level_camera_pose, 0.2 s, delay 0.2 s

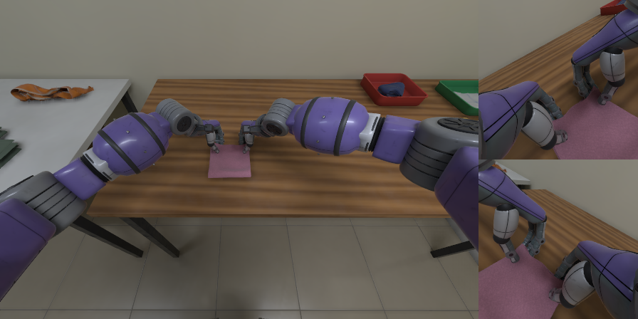R 17 481 434, -20 97 -11, -28 5 96, 10, tips 16 34 124, 20 59 124, 4 59 125, -12 59 121. L -73 480 435, 21 97 -11, -27 -5 -96, 13, tips 15 -32 124, 21 -60 125, 4 -60 125, -13 -60 121. Base. Head 0 52. Camera 506, 0 78 62, 100 0 0
R504620358480597489472505596010t500500500i500500500m500500500r500500500 L482620359521597489473495404013t500500500i500500500m500500500r500500500 B500500500 E500500

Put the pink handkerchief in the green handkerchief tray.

R503620360480598497470497595031t500491500i501511500m500511500r500512500 L482619360520598497471503404031t500508500i500490500m500490500r500490500
